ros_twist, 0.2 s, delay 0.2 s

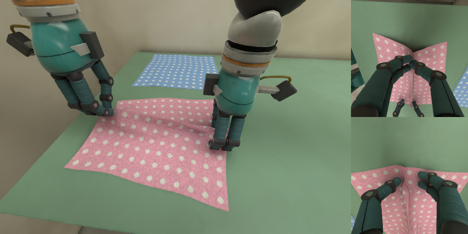R 369 -61 17, -1 0 -100, -100 -1 1, 35, tips 0 -27 145, 12 25 146, -12 25 147. L 364 179 69, -1 0 -100, 100 0 -1, 0, tips 0 9 146, 12 -2 146, -12 -3 147. Base. Head 7 46. Camera 188 10 242, 69 8 -72, 12 -99 0

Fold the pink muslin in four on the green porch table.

right_twist: {linear: {x: 0.000, y: 0.000, z: 0.000}, angular: {x: 0.00, y: 0.00, z: 0.00}}
right_gripper: {position: 0.021}
right_thumb: {thumb_x: 0.000, thumb_y: 0.016, thumb_z: 0.000}
right_index: {index_x: 0.000, index_y: -0.014, index_z: 0.000}
right_middle: {middle_x: 0.000, middle_y: -0.014, middle_z: 0.000}
left_twist: {linear: {x: 0.000, y: 0.000, z: 0.000}, angular: {x: 0.00, y: 0.00, z: 0.00}}
left_gripper: {position: 0.000}
left_thumb: {thumb_x: 0.000, thumb_y: 0.000, thumb_z: 0.000}
left_index: {index_x: 0.000, index_y: 0.000, index_z: 0.000}
left_middle: {middle_x: 0.000, middle_y: 0.000, middle_z: 0.000}
cmd_vel: {linear: {x: 0.000, y: 0.000}, angular: {z: 0.00}}
head: {pan: 0.00, tilt: 0.00}
